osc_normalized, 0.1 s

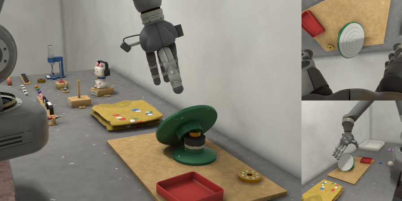R 544 3 198, 17 -24 -96, 54 84 -11, 152, tips 0 -119 156, 30 118 160, 0 118 161, -30 119 160. Camera -114 -771 453, 58 77 -28, 80 -60 -1

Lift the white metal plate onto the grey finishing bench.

[0.030, 0.021, -0.031, -0.075, -0.055, -0.146, -1.00, 0.000, 0.000, 0.000, 0.000, 0.000, 0.000, 0.000, 0.000, 0.000, 0.000, 0.000, 0.000]
